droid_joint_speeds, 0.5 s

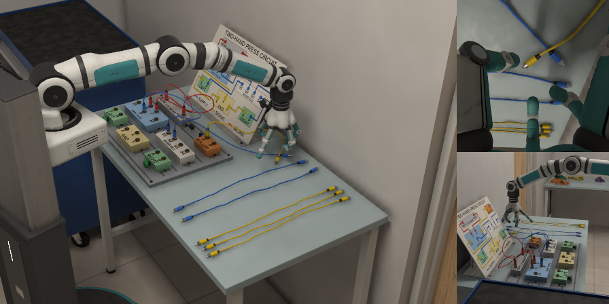R joints 23 78 40 0 63 41, 735 -283 73, 0 0 -100, 45 -90 0, 52, tips 0 -40 143, 113 -37 129, 19 25 134, -18 25 134, -113 -37 129. Torso joints 793. Base. Camera -770 -1561 1346, 58 59 -55, 71 -70 0

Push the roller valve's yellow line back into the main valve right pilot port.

[0.00, 0.00, 0.00, 0.00, 0.00, 0.00, 0.83, 0.000, 0.024, -0.011, 0.000, 0.000, 0.000, -0.007, -0.011, 0.000, 0.007, -0.010, 0.000, 0.000, 0.000, 0.000, 0.000, 0.000, 0.000, 0.000]
